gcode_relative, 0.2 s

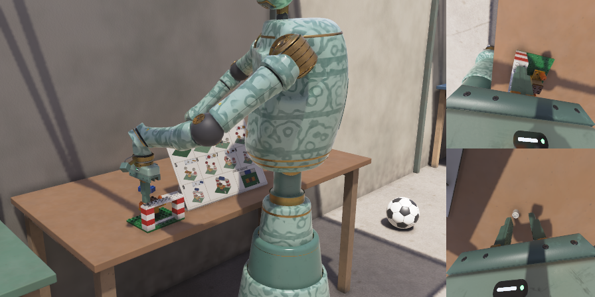R 331 -489 51, -1 1 -100, 100 -6 -1, 34. L 487 108 115, 0 0 -100, 67 -75 0, 0. Base. Camera 290 1527 692, -4 -96 -28, -100 4 -1

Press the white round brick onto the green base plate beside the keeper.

T2 G91 G1 X-0.3 Y-0.4 Z-5.5
